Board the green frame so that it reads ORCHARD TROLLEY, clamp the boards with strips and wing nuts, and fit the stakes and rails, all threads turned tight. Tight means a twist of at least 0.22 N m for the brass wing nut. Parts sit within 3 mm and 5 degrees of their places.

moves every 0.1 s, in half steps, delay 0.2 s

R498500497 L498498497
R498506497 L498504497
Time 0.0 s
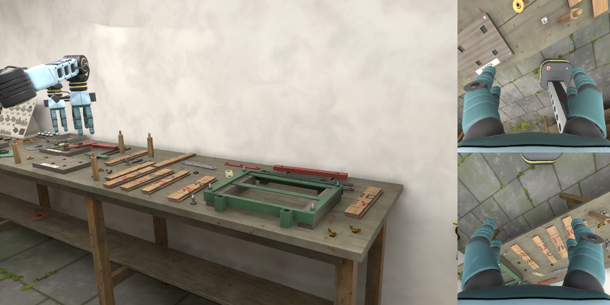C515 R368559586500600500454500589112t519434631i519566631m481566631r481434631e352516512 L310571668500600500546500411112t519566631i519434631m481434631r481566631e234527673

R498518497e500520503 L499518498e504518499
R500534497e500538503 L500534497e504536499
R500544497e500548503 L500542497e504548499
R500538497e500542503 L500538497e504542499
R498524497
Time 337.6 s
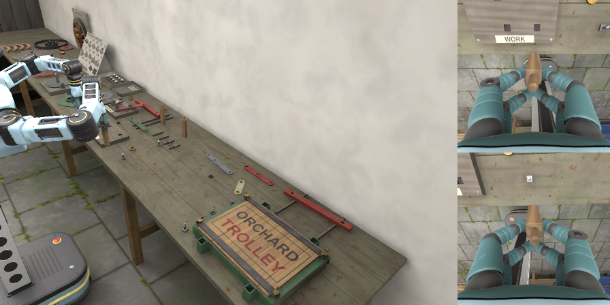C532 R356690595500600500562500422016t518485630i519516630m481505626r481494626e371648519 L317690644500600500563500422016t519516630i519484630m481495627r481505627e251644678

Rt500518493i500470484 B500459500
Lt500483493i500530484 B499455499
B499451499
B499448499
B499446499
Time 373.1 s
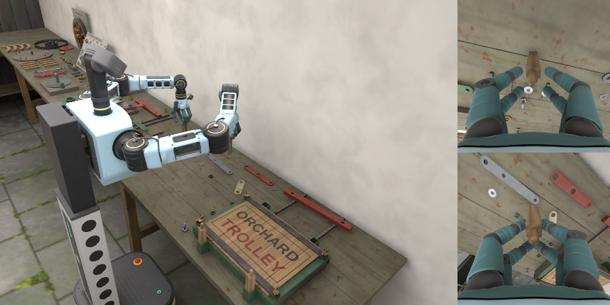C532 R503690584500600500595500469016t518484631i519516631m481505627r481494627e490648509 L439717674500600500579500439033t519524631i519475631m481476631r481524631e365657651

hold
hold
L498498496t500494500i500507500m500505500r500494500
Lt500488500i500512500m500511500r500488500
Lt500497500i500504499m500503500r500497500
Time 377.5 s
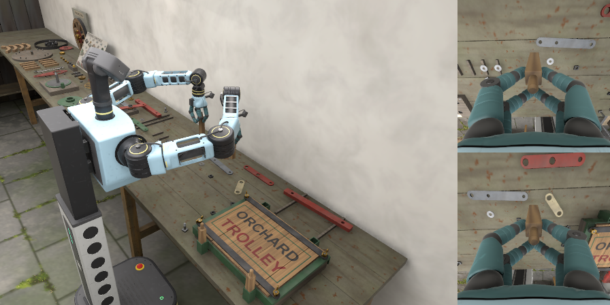C532 R506690573500600500561499421016t518484631i519516631m481505627r481494627e497648495 L468690622500600500561500421016t519516630i519484631m481495627r481505627e394646627

B489444499
B489440499
B488436499
B487433499
B487431499
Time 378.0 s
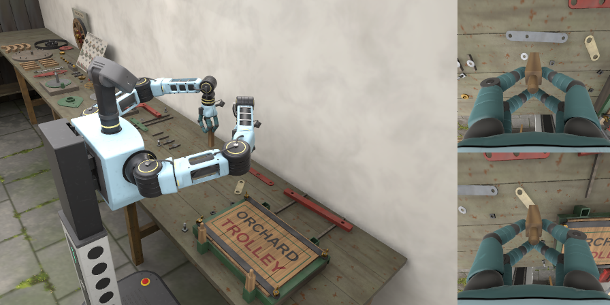C532 R520690546500600500561499420016t518484631i519516631m481505627r481494627e512648467 L482690595500600500561500421016t519516630i519484631m481495627r481505627e408646599

B486430499
B486429498
B486430498
B487430499
B487432499
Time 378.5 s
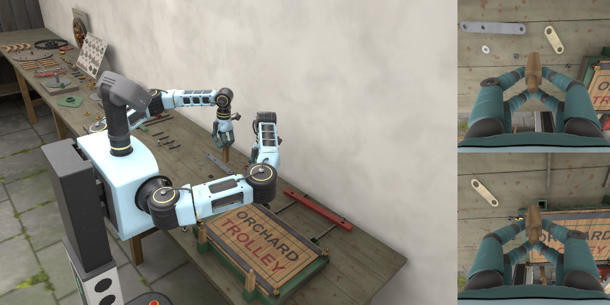C532 R538690511500600500560500420016t518484631i519516631m481505627r481494627e529648433 L500690561500600500561500421016t519516630i519484631m481495627r481505627e426646566

B487434499
B488437499
B489440499
B489444499
B490449499
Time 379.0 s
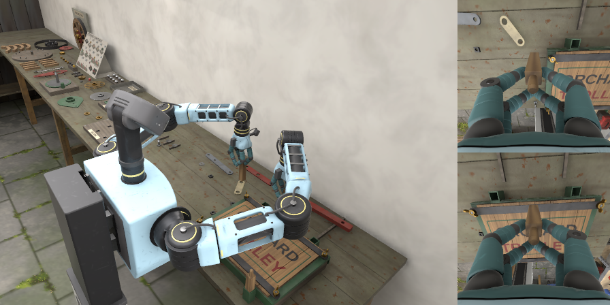C532 R556690476500600500560500420016t518484631i519516631m481505627r481494627e545648401 L518689525500600500561500420016t519516630i519484631m481495627r481505627e443646534

B491455499
B493461499
B494467500
B495474500
B496481500
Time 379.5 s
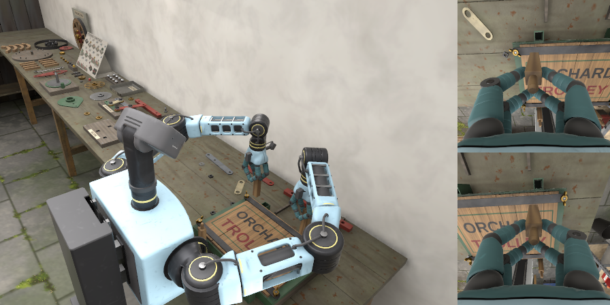C532 R566690456500600500560500420016t518484631i519516631m481505627r481494627e555648380 L529689505500600500560501420016t519516630i519484631m481495627r481505627e454646513

B498487499
hold
Lt500482493i500530484
hold
hold
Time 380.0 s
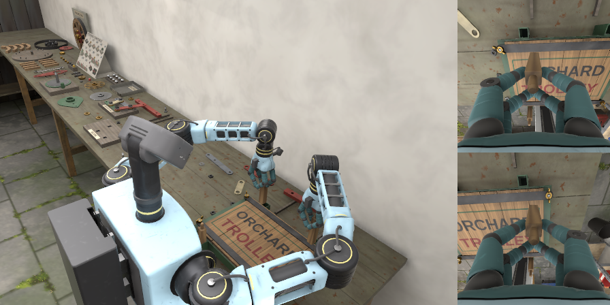C532 R570690449500600500560500420016t518484631i519516631m481505627r481494627e558648374 L532690499500600500560501420016t519516630i519484631m481495627r481505627e457646508

hold
hold
Lt500483493i500529485m500515492r500485492
hold
hold
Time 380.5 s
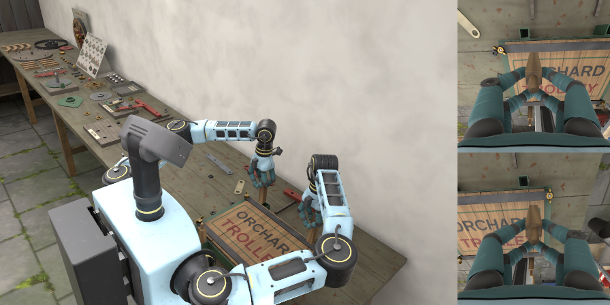C532 R570690449500600500560500420016t518484631i519516631m481505627r481494627e558648374 L532690499500600500560500420016t519516630i519484631m481495627r481505627e457646508

hold
hold
Li500528486m500514492r500485492
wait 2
R502504504506498499500 L497504508499500494500
R510510510511496499500 L496510518499500489500
R522522524524492496500 L496522538497500478500
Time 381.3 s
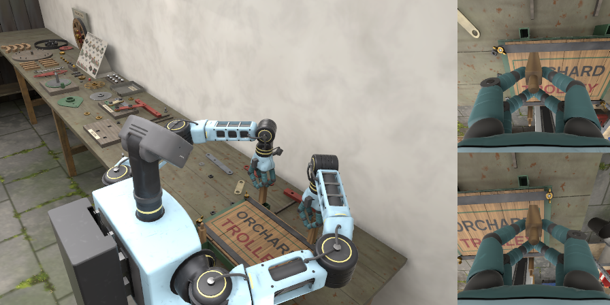C532 R570690449500600500560500420016t518484631i519516631m481505627r481494627e558648374 L532690499500600500560500420016t519516630i519484631m481495627r481506627e456646508

R531532535534490496500 L497532553499498469500
R533538536538488494500 L497538559498498463500
R531538532535490494500 L495538555497498465500
R521534522525492497500 L496534540498500473500
R513530513517496498500 L496532525499500484500
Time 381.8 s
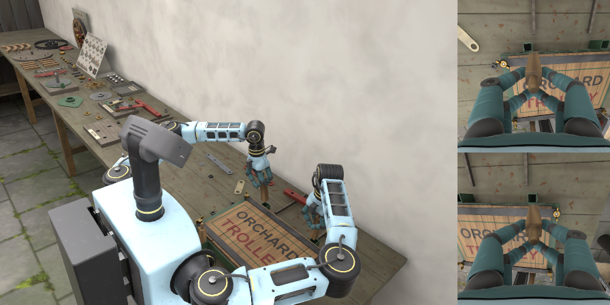C532 R576696456502598521565514425016t518484631i519516631m481505627r481494627e560653370 L532696509521598498560486421016t519516630i519484631m481495627r481506627e445651514

R505530506 L499530512
R503528502 L499530504
R500528500 L497528500
R500524497 L497526498
R497516498 L497518498
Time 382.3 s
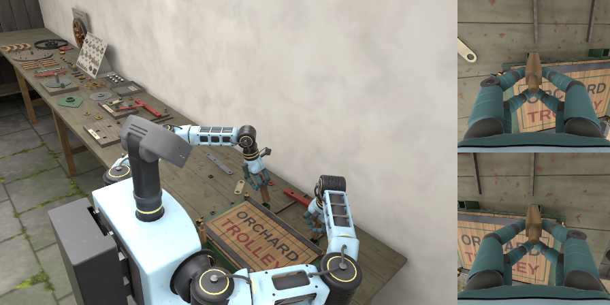C532 R578703459503596528567519428016t518484631i519516631m481505627r481494627e560657368 L532703513527596498558482421016t519516630i519484631m481495627r481506627e441655516

R498510496 L498512499
hold
R498502496 L497502498
R498500493 L491500498
R497500488 L488498499
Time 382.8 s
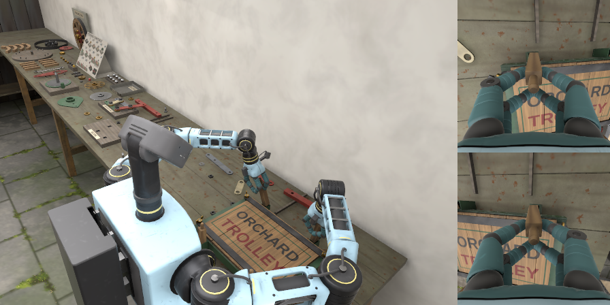C532 R578706458503596528567519428016t518484631i519516631m481505627r481494627e560658368 L532706513527596498558482421016t519516630i519484631m481495627r481506627e441656516

L487498500
hold
R498500499494500501500 L498500499500500503500
R499500504492500501500 L505502497499500507500
R500502510486502502500 L510502497502498514500
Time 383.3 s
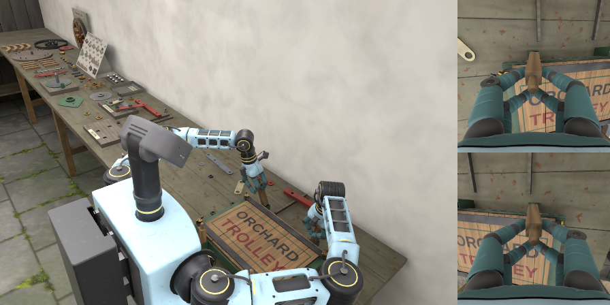C532 R578706457503596527567519428016t518484631i519516631m481505627r481494627e560658367 L531706513527596498558482421016t519516630i519484631m481495627r481506627e439656516

R501502516482502501500 L514502498502498517500
R501504518479502501500 L518502496502498520500
R500504520477502500500 L521504496503498522500
R500504523477502500500 L521506496504498524500
R500506523476502502500 L522506494504498524500
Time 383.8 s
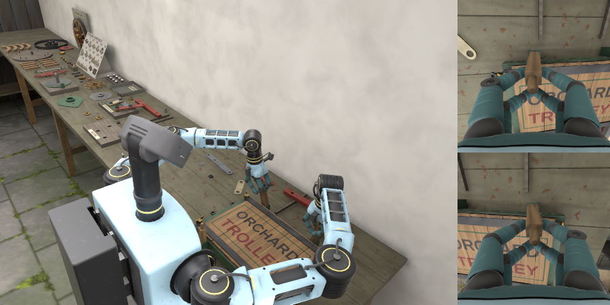C532 R578707460501599515566510425016t518484631i519516631m481505627r481494627e558657378 L534707513515599499561490421016t519516630i519484631m481495627r481506627e449655513

R500506520479502501500 L521506496504498521500
R499506514482500501500 L516506495502498517500
R498502509 L508502496501500511500
L502500497
hold
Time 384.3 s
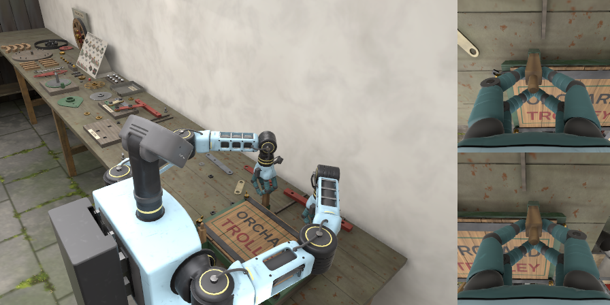C532 R578708464500600500565500424016t518484631i519516631m481505627r481494627e552655392 L538709512500600501563500422016t519516630i519484631m481495627r481506627e461654506

Lt500484493i500527486m500513493r500486492
hold
hold
R497506498 L498506499
R497516498 L498514496
R498526496 L498526496
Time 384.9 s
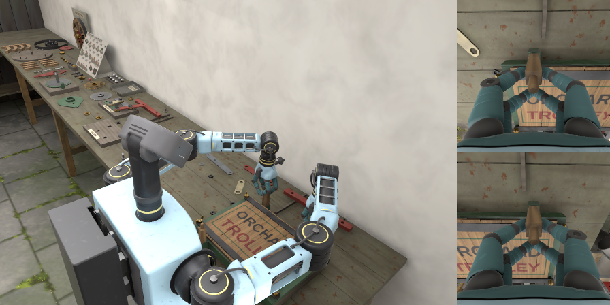C532 R578709464500600500565499424016t518484631i519516631m481505627r481494627e551655392 L538709512500600501562501422016t519516630i519484631m481495627r481506627e461654506

R498532496 L498530496499500502500
R498532496 L497530498
R497526498 L497526498
R497518498 L497520498
R497514498499500502500 L497514498
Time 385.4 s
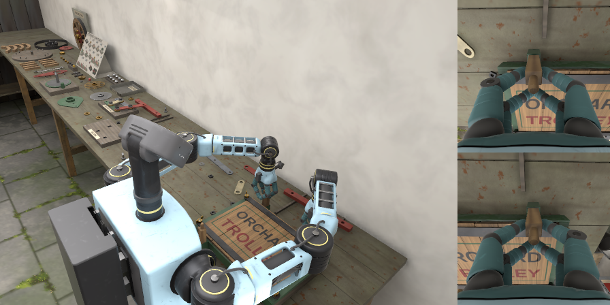C532 R578715464500600499565499424016t518484631i519516631m481505627r481494627e551658392 L538715512499600500562501422016t519516630i519484631m481495627r481506627e462657505

R497510498 L497510498
R497508498 L498508499
hold
R498506496t500510497i500481492m500492496r500508496 Lt500487495i500522490m500510494r500489494
Rt500503499i500493498m500497499r500503499 Lt500496498i500508497m500504498r500496498
